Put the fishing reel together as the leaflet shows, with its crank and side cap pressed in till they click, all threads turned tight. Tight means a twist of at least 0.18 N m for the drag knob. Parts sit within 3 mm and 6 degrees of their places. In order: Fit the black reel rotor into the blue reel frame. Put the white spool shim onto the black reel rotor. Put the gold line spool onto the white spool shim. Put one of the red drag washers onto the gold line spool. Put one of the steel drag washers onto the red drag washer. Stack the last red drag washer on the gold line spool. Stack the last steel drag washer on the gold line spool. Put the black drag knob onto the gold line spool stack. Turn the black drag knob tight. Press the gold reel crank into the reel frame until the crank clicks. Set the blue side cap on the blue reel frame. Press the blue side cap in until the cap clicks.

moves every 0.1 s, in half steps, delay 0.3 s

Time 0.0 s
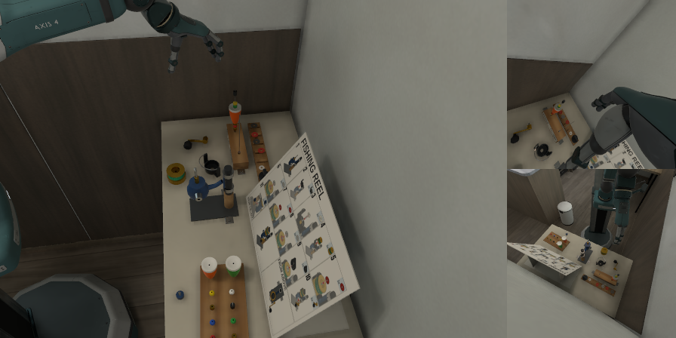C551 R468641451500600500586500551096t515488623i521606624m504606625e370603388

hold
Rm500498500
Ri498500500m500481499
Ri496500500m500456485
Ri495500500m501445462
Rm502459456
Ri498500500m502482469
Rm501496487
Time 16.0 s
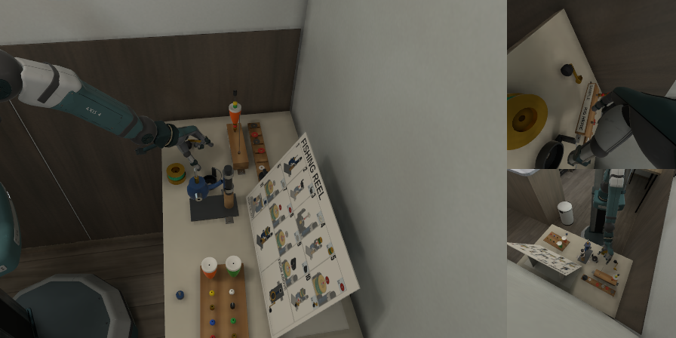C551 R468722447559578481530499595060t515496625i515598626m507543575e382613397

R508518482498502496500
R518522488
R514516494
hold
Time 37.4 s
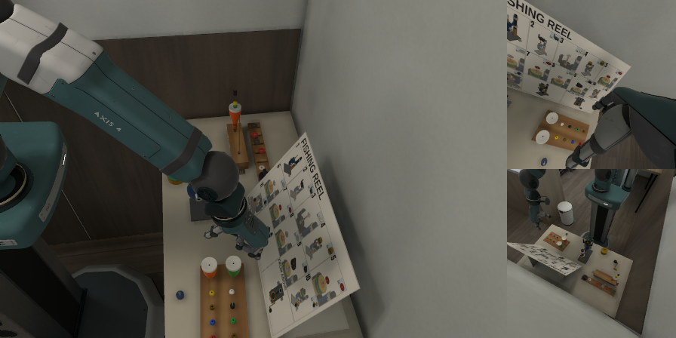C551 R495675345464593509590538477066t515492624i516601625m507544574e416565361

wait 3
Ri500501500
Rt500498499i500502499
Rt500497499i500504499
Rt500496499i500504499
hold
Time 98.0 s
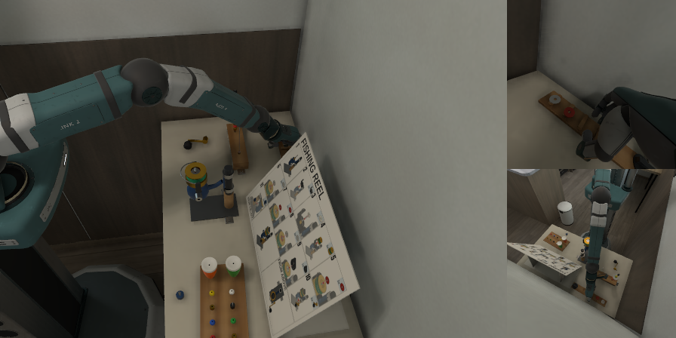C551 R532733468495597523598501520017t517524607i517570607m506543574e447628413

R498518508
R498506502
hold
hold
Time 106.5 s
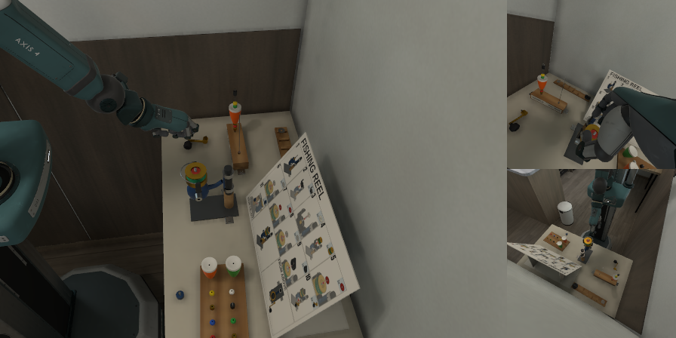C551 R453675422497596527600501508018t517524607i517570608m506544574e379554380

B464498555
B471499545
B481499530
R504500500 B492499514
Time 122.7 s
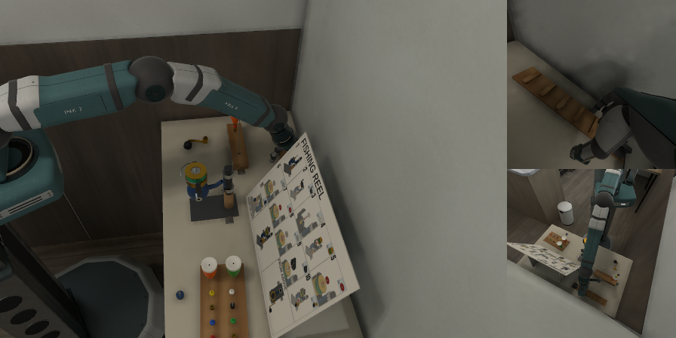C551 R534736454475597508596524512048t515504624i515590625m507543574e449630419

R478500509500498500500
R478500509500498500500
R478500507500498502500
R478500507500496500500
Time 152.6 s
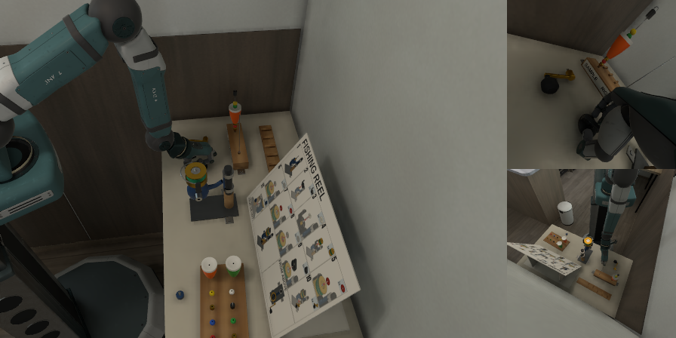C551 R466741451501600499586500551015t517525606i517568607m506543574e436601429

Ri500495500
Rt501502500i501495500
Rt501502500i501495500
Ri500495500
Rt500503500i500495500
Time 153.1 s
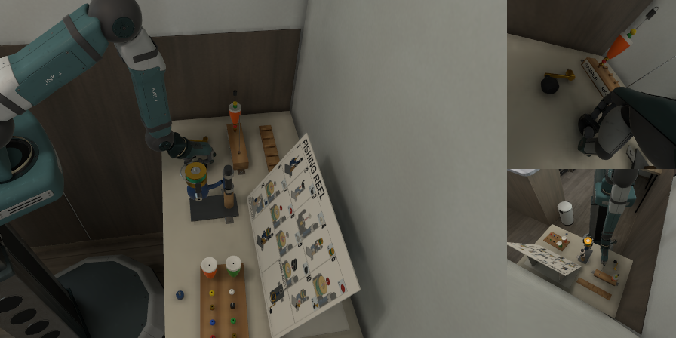C551 R466741450501600499586500551008t517530606i518564608m506543574e436601429

Rt500503500i501495500
Rt500503500i501495500
Rt500503500i501495500
Rt500503498i500496498m500501500
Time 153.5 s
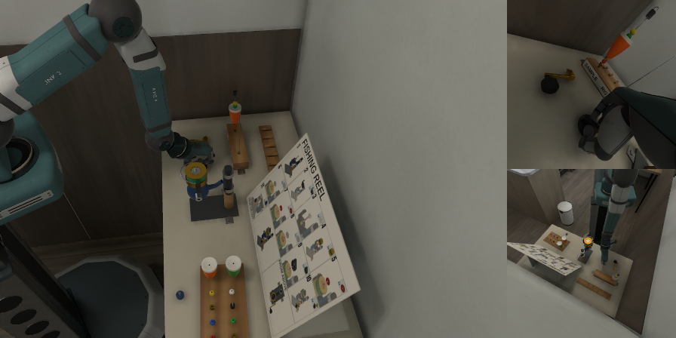C551 R466741450501600499586500551003t518533607i518558608m506543574e436601429

Rt501508495i501493494m501500497
R500498500t501512493i502489492
R500484500i502490493m500500497
R500466500t501512494i502488494m500500497
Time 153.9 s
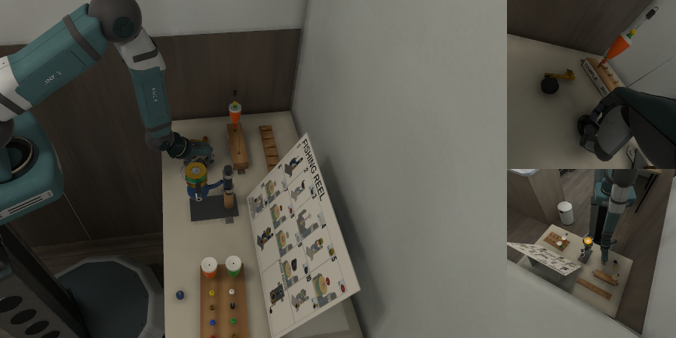C551 R466741450501600499586500551000t518534607i519555608m506543573e436601429

R500442500i501488493m500500497
R500420500m500500497
R498402498
R496390496t503512493m500500497
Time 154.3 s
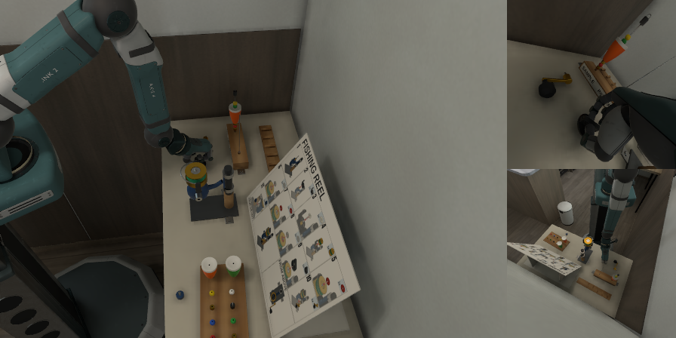C551 R466738450501600499586500551000t517535606i522555608m506543570e434597428

R494384496
R492384494500502502500m500500497
R490384494
R490386494
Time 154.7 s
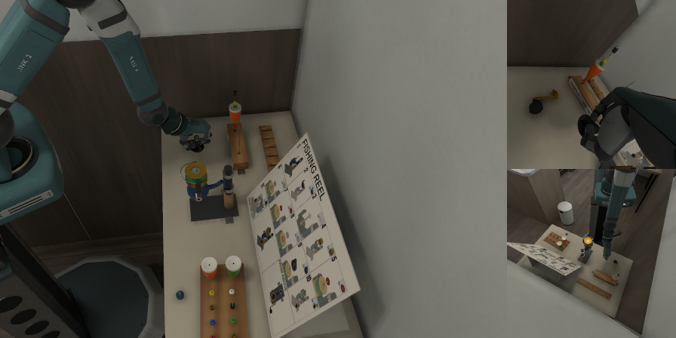C551 R465714450501600499586499551000t518535606i519554608m506543566e423579421

R490392494m500501499
R492404494
R494428496
R496456498
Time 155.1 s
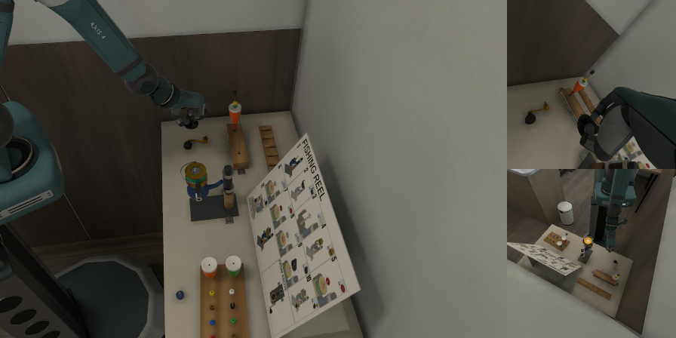C551 R463688449501600500586500551000t518535606i519555608m507543564e403562410

R500478500
R500494500
R500500500
hold
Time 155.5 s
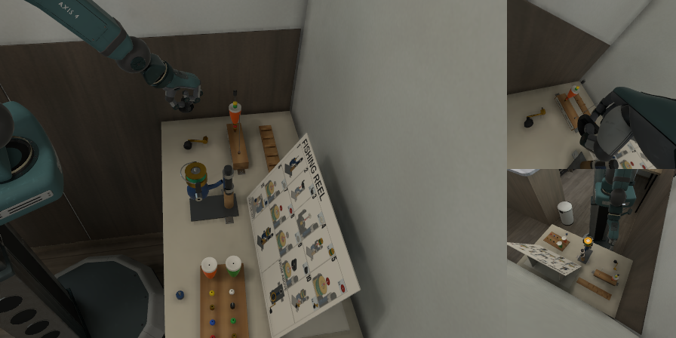C551 R461675448500600500586500551000t518535606i519555608m507544563e389556402

B499500501
B493500510
B482500525
B470499542
R494496498 B461498554
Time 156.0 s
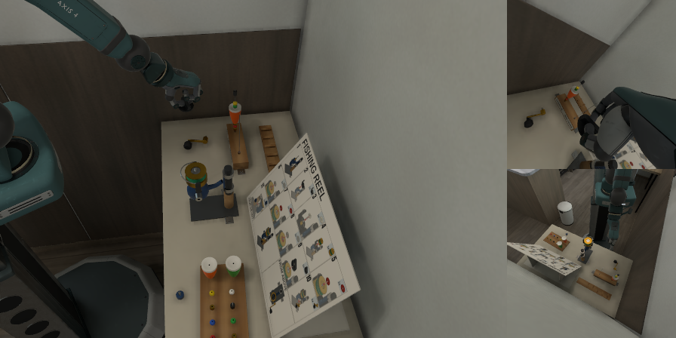C551 R461674448500600499586500551000t518535606i519555608m507544563e388555401

B456498561
B455498562
R500500500 B458498559
B465498550
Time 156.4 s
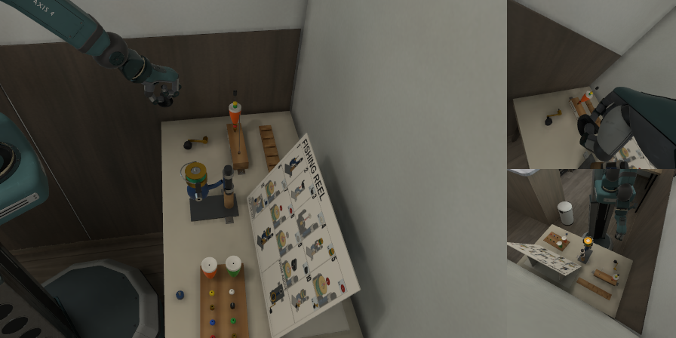C551 R443674453500600499579500561000t518535606i519555608m507544563e376555398

B476499534
R504502501 B488500515
R506504502 B492500499
B484500485
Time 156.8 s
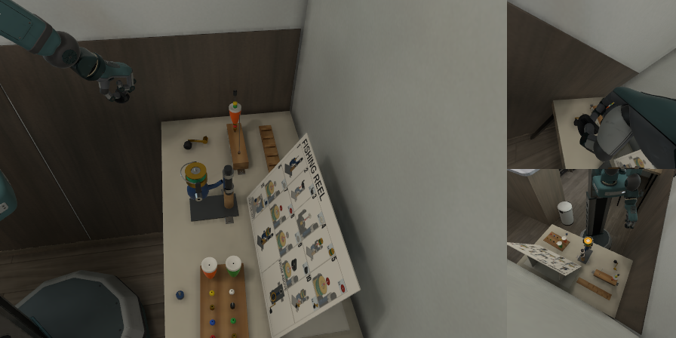C551 R415674455500600500567500574000t518535606i519555608m507544563e359555389

B469501470
R496494493 B456501457
B447502449
B443503445
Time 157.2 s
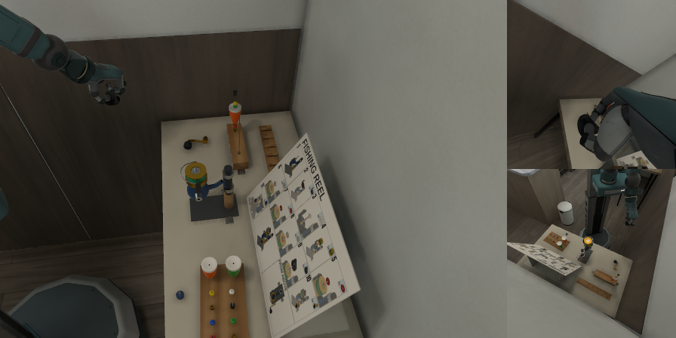C551 R412675452500600499567501574000t518535606i519555608m507544563e355555385

R500500500 B443503445
B448502451
B456502459
B468501469
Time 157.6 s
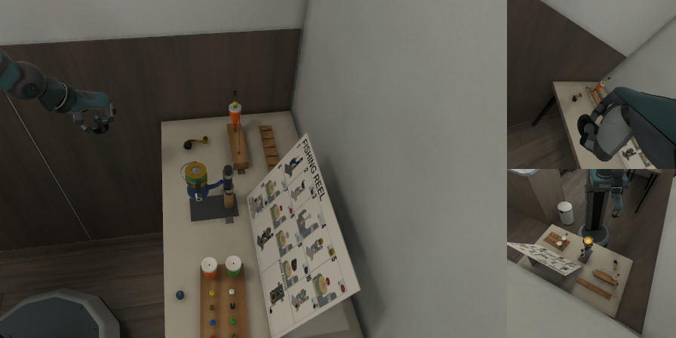C551 R410674422500600499577500564000t519535606i519555608m507544563e345555364

B482501483
R502502504 B497500492
B510500488
Rt501512494i503488492m500501500 B520500474
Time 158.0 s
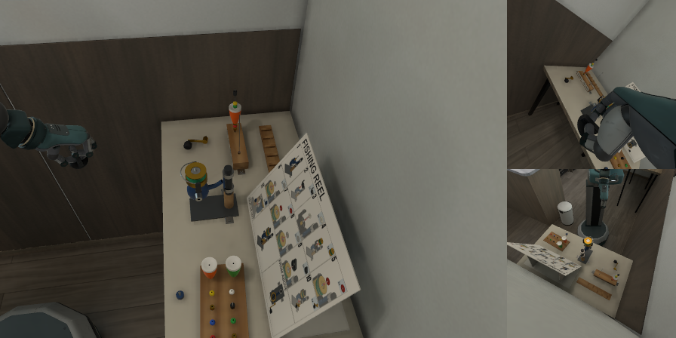C551 R404674396500600500585500553000t519535606i519555608m507544563e333555348

R504502500 B529499459
B536499446
R504502500 B542498438
B546498431
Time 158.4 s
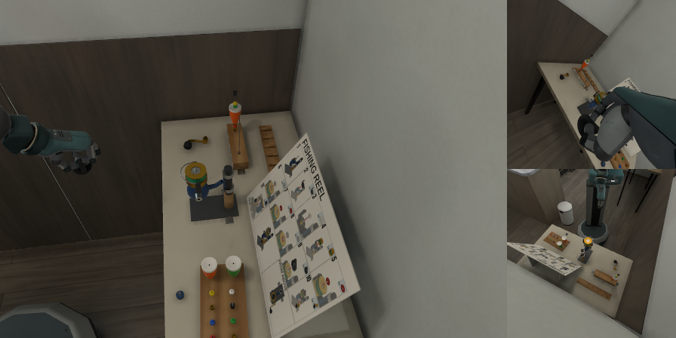C551 R410674393500600499587500549000t519535606i519555608m507545563e336555348

B548497428
B548497427
B545497432
R499498498 B540498440
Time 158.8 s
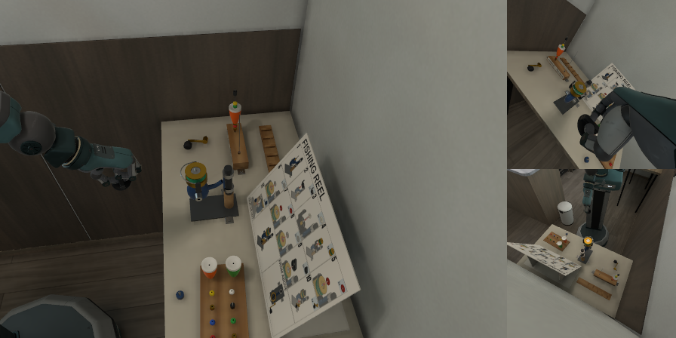C551 R435675381500600499595500532000t518535606i519555608m507545563e355555350

B534498449
R497498499 B527499460
B517499475
B507500490
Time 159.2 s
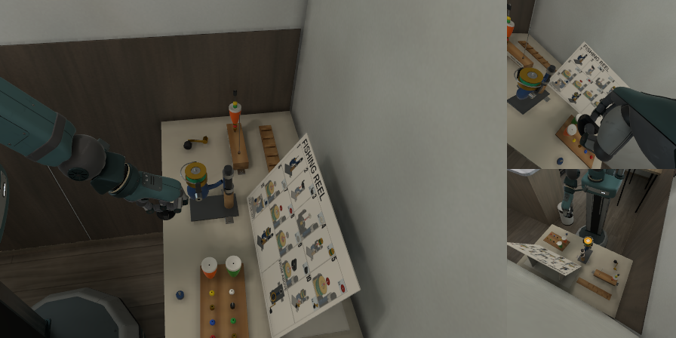C551 R461675362500600499599500512000t518535606i519555608m507545563e375555349

R494498501
hold
hold
hold
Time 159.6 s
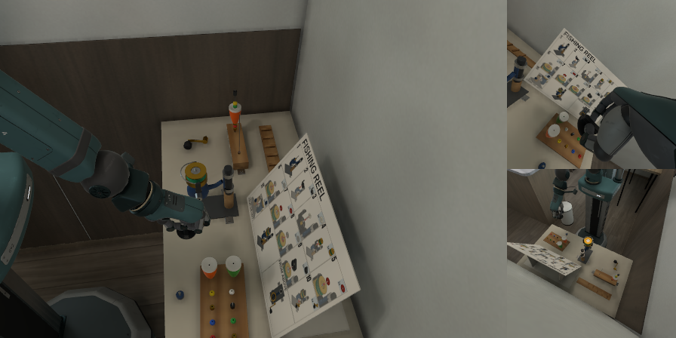C551 R471675353499600499600501504000t518535606i519555608m507545563e384555347

E506500
E528501
E561502
E593503
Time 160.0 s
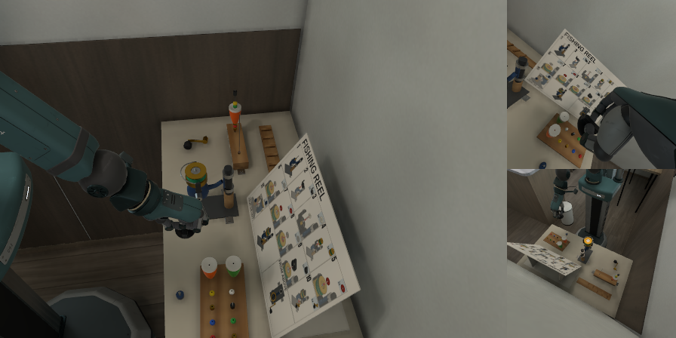C551 R470675353500600499600500504000t518535606i519555608m507545563e383555347

E613504
E616504
E601503
E570502
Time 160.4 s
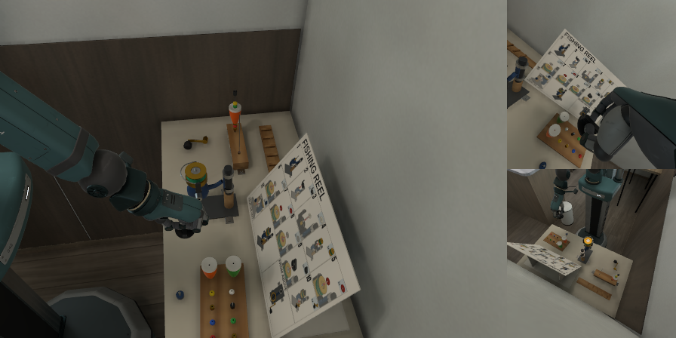C551 R470675353500600499600500504000t518535606i519555608m507545563e383555347

hold
hold
hold
hold
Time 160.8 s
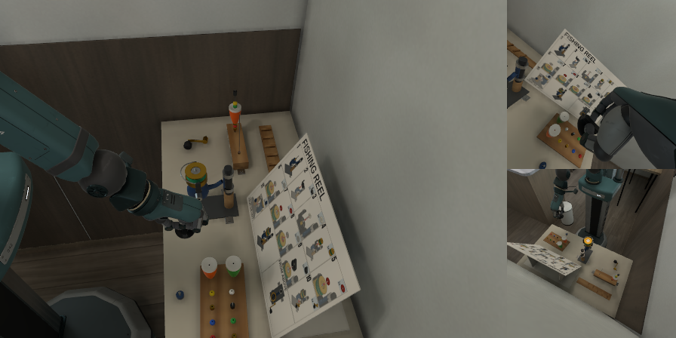C551 R470675353500600499600500504000t518535606i519555608m507545563e383555347

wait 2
R500500502
R499500516500496500500
R500502536500490500500
R499502565500484500500
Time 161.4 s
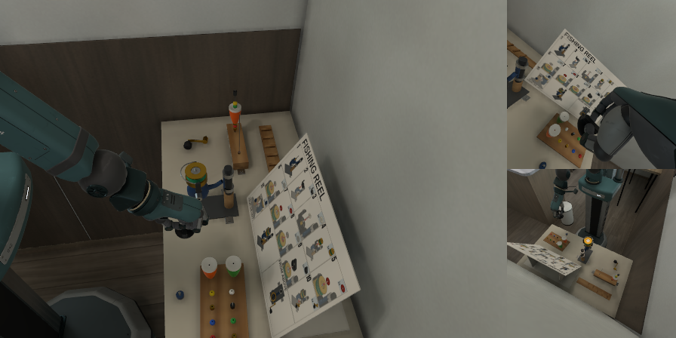C551 R470675353500600499600500504000t518535606i519555608m507545563e383555347

R498504589500478500500
R499504608500472500500
R497506619500470500500
R496510623500470500500
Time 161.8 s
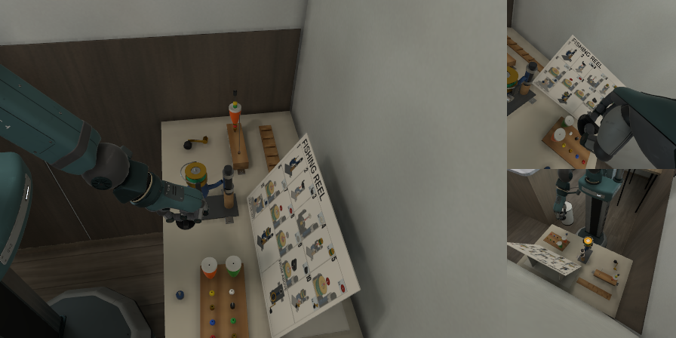C551 R470675361500600499599500511000t518535606i519555608m507545563e384556349

R496514623502472500500
R497520621502474500500
R496528613502476500500
R494538588502482498500
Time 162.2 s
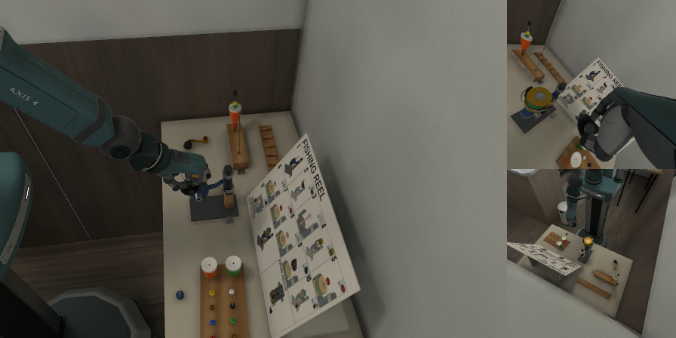C551 R470676384500600499595501532000t518535606i519554608m507545563e388557355

R495546560502488498500
R496544532
R498538512
R497522504
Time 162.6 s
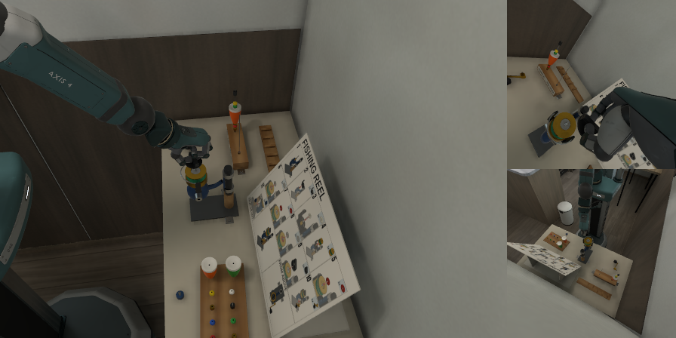C551 R469682407500600499588500547000t518535606i519554608m507545563e396562364

hold
hold
Rt500511494i503487491
R500502500500498500500
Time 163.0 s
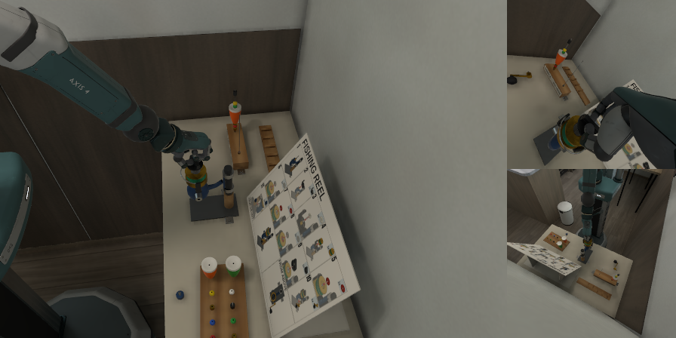C551 R469690411500600499587500550000t518535606i519554608m507545563e401566369

R502508500496494499500
R502514502494490497500
R502516502494490497500
R502516500496494499500
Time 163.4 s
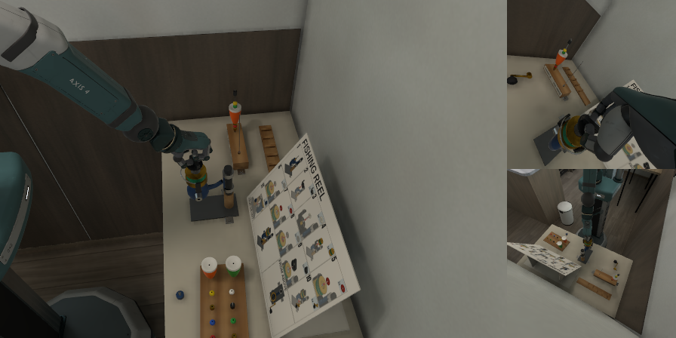C551 R469690411501600499587500550000t518535606i519554608m507545563e401566369

R500514500498498500500
R500512500
R500508500
hold
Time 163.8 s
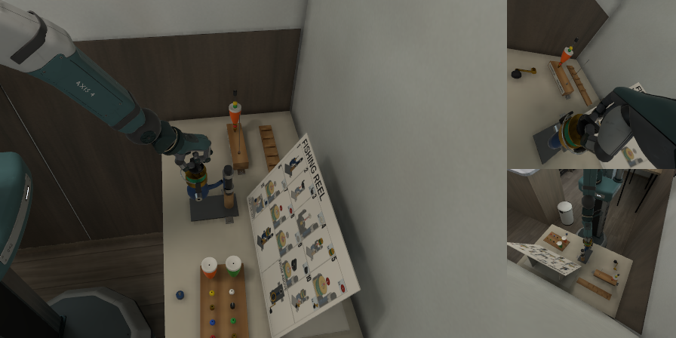C551 R469694411502600495583501555000t517535606i519554607m507545563e404568370

hold
R502500500
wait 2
Ri502489492
Rt501508497i502493496
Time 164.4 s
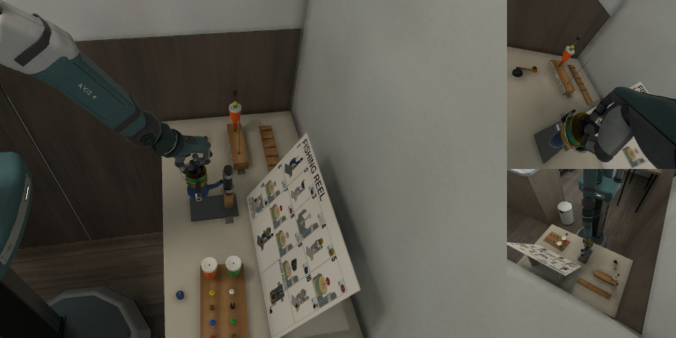C551 R469695411503600495583500555000t517534606i519554607m507545563e404568371

R502502500t500501499i500499499
Rt500498500i499501500
Rt499496500i498503500
Rt499493500i498510500m500499502
Rt500491501i498512500m500499505
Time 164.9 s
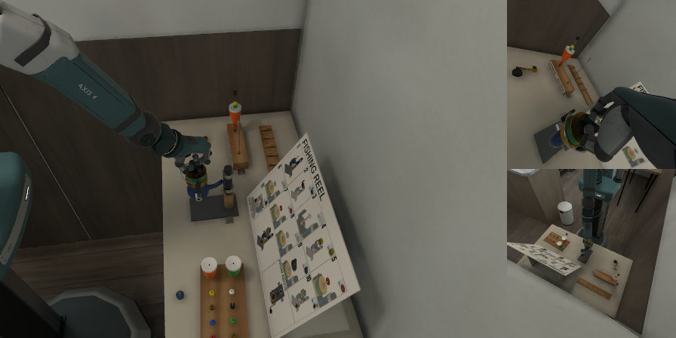C551 R469695411503600495583500555000t518534607i521554607m506545563e404568371

Rt500496500i498512500m500498507
Rt500501500i498508500m500499507
Rt500501499i499504500m500500507
Rt500505498i501494499m500500503
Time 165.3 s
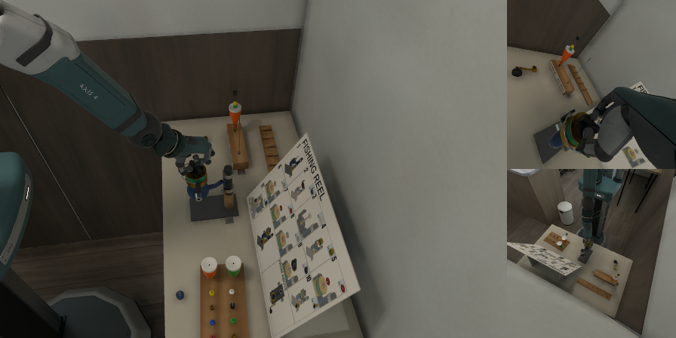C551 R469695411503600495583501555012t517527607i518563607m506544565e405568371

R500496500t501509496i502487496m500500498
R500488500t501512496i502486495
R498476500t500497501i500502501m500500502
R496462497t500495502i499507504m500500502
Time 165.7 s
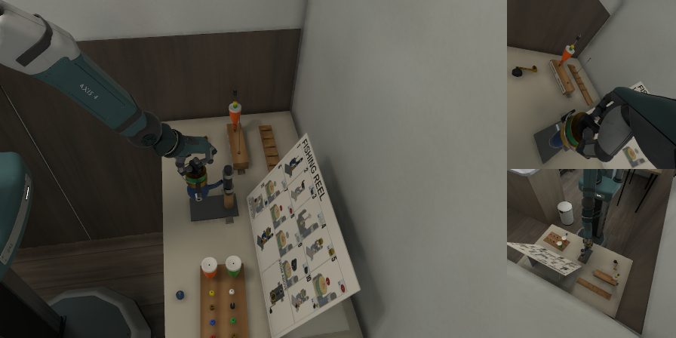C551 R469695411502600495583501555015t517527606i517570607m507543573e405568371

R487458494500502500500m500500502
R469468482502504502500m500501501
R450480473504506503500
R435494464506508503500
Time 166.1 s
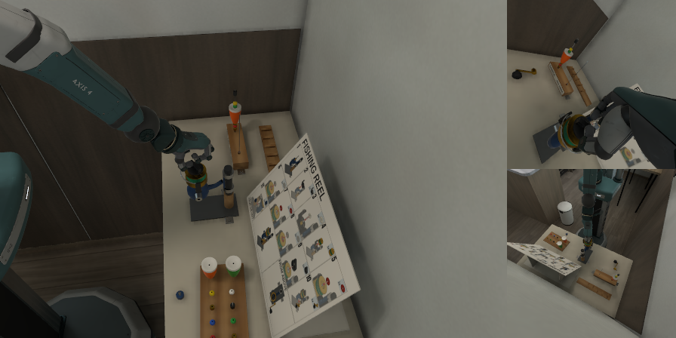C551 R469691411503600495583500555008t518530605i518563606m507543573e401566369

R435502464506508503500
R452504473504506503500
R470504485t500501500
R487502494
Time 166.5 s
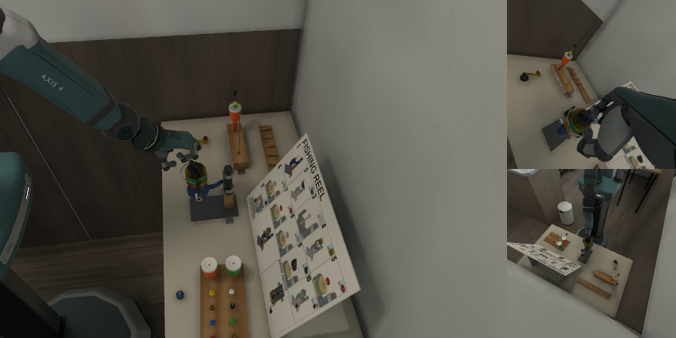C551 R459686405501600498586500552012t518528606i518566608m507544574e392560364

hold
hold
hold
Rt500498503i499503504
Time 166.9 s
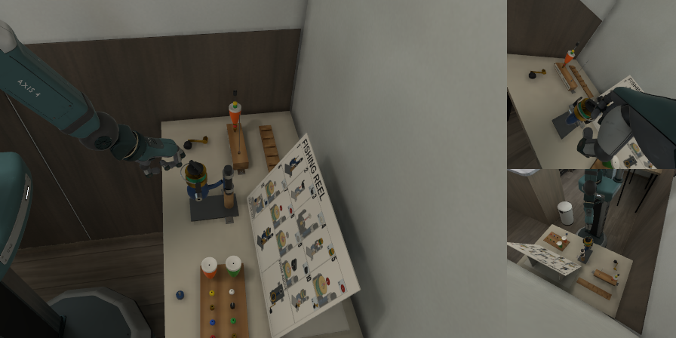C551 R451687401500600500587500549012t518528606i518566608m507544574e388558362

Rt500490512i497513513
Rt501476518i497528517
Rt500467514i499531511
Rt498471505i501524502
Rt497483499
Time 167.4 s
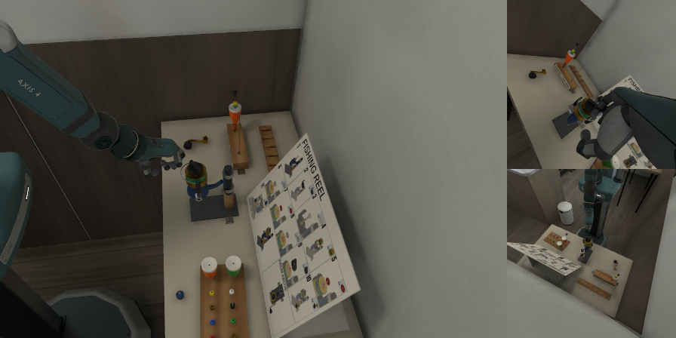C551 R451687401500600500587500549022t518522614i515575618m507544574e388558362

Rt497492498i500505499
Rt499497499
hold
R500508500
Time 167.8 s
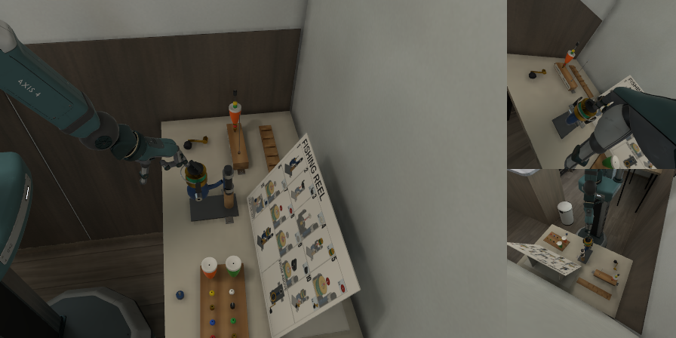C551 R451687401500600500587500550071t516489624i515605624m507544574e389558362

R500516500
R500518502
R499518504
R498512510500498500500
R501504518500496500500
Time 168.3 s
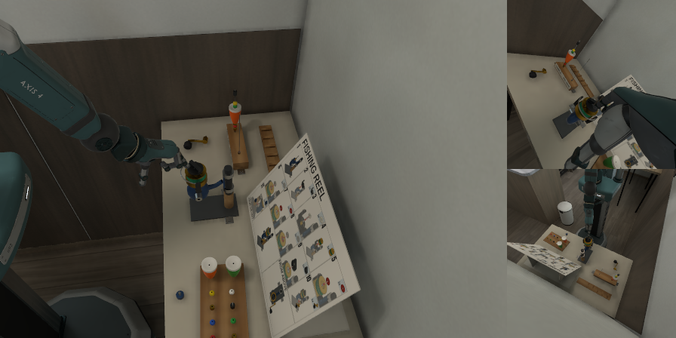C551 R451688401500600500587500550071t515488623i515604624m507544574e390559363

R510500526500496500500
R521500530500496500500
R533500520500500498500
R540500503500506498500i501506498
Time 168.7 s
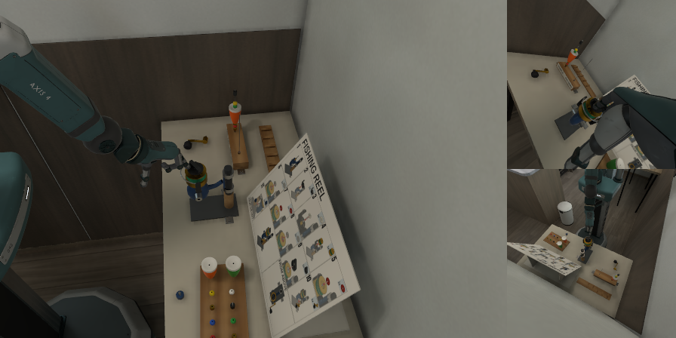C551 R451691404500600500586500551071t515488623i515604624m507544574e393561365

R534500482500508500500i500507497
R518500465500510500500i499507497
R497500459500508500500i498507497
R476502461500506500500i497505498
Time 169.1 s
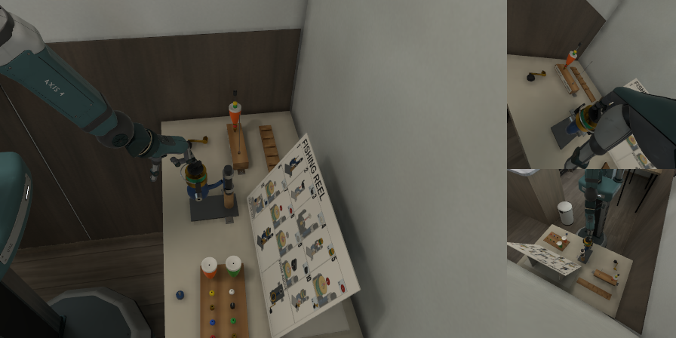C551 R457691408500600500586500551070t515488623i516602625m507544574e396563367

R463502477500500500500
R458502495500496500500i498499500
R469500517500492500500i500496502
R482500533500490500500i501495502
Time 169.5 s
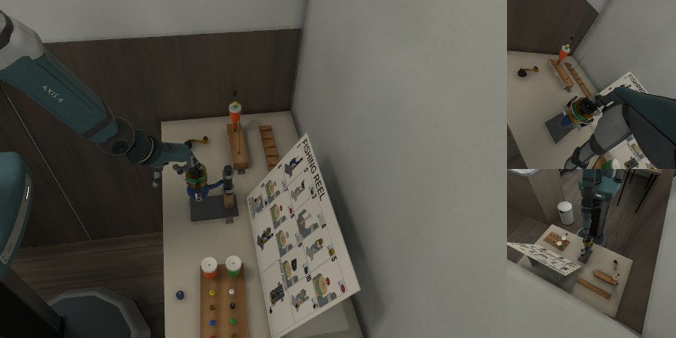C551 R458691401500600500589500546074t515488623i516610622m507544574e395562364

R503500539500492502500i503495502
R524502539i504498501
R537502523500500500500i503501500
R542500503500504498500i502505499
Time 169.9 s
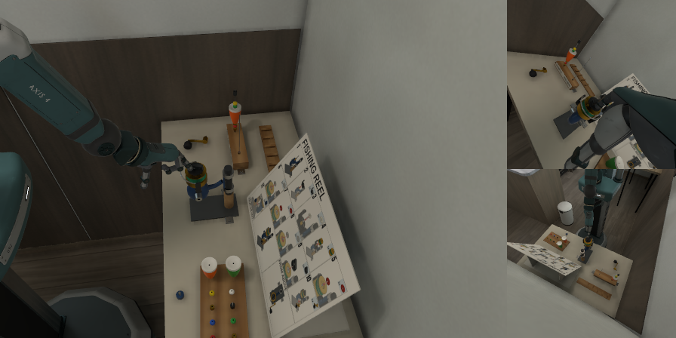C551 R451691403500600500586500550072t515488623i512606623m507544574e393561365

R532500481500508500500i501506499
R517500464500510500500i499505498
R495498460500508500500
R476500463
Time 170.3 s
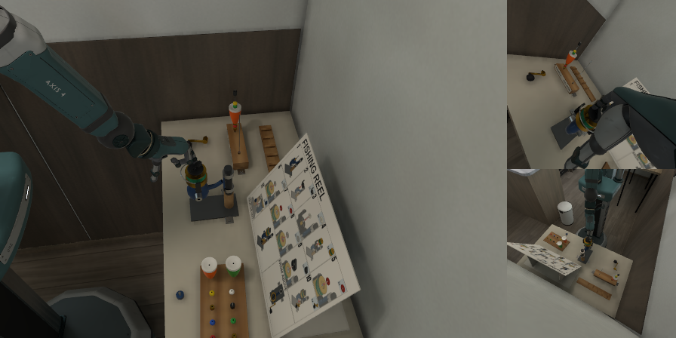C551 R458691408500600500586500551070t515488623i517602625m507544574e396563367

R463502479500500500500i498500500
R458502499500494500500i498499500
R468502519500492500500
R486500534500490500500
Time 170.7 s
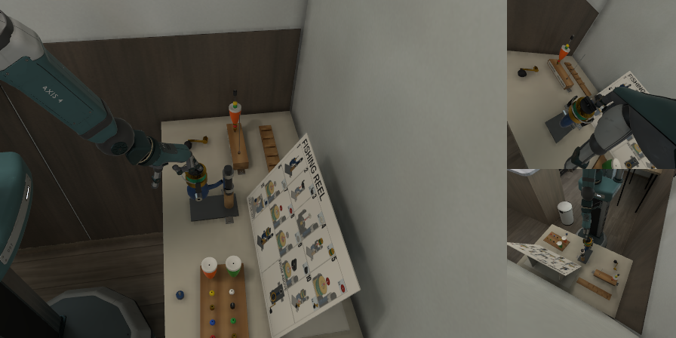C551 R457691401500600500589500546073t515488623i516607623m507544574e395562364

R507500538500492500500i502499501
R526500537i503501500
R537500521500500500500
R541500499500504500500i502507497
